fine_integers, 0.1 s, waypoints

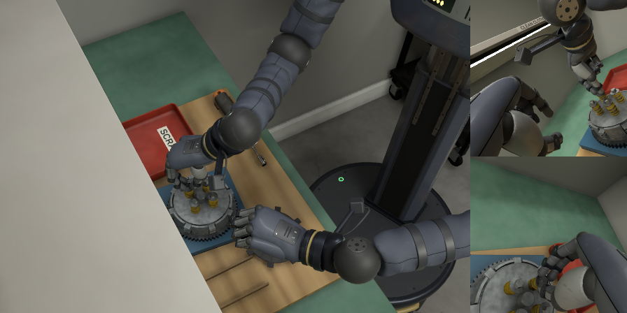R 571 -264 115, 0 0 -100, 43 -90 0, 6, tips 14 37 124, 24 57 124, 6 59 125, -10 42 56, -22 41 51. L 611 -91 181, 15 -60 -79, -19 76 -62, 13, tips 15 -27 124, 15 -66 125, 7 -43 74, -10 -40 66, -21 -39 60. Base. Camera 999 203 1117, -44 -36 -82, -63 78 0
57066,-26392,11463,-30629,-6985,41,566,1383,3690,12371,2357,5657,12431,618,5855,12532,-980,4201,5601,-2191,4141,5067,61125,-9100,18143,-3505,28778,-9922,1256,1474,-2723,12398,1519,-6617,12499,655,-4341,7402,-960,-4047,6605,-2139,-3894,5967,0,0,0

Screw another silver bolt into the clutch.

57069,-26386,11463,-30621,-7051,-15,0,1483,4140,12271,2306,5456,12381,618,5605,12432,-989,4216,5589,-2118,4066,5102,61209,-9140,18098,-3509,28784,-9923,1262,1488,-2719,12396,1506,-6642,12498,643,-4275,7270,-962,-4033,6578,-2099,-3902,5879,21,-9,3
